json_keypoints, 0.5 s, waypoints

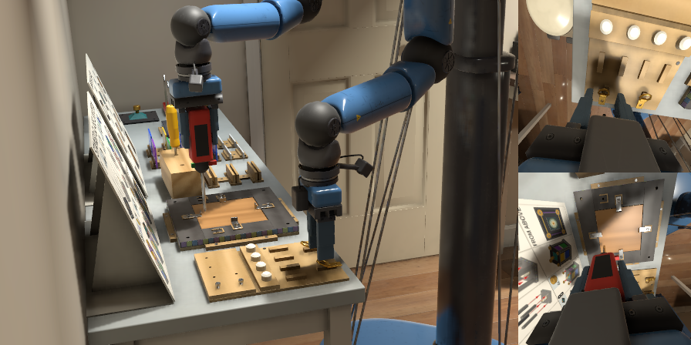R 513 154 196, 0 0 -100, -98 -19 0, 46. L 318 395 53, -1 0 -100, 12 -99 0, 40. Base. Camera 525 1508 585, -9 -94 -33, -99 11 -5
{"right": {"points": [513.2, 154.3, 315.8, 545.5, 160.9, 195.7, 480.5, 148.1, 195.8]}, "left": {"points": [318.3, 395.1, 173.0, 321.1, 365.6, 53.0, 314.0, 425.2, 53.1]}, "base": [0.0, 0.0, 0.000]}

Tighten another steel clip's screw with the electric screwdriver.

{"right": {"points": [451.6, 201.2, 310.4, 479.8, 205.4, 190.4, 423.8, 196.8, 190.3]}, "left": {"points": [316.7, 395.3, 172.7, 319.7, 365.7, 52.7, 312.7, 425.3, 52.8]}, "base": [-0.4, 0.0, 0.000]}
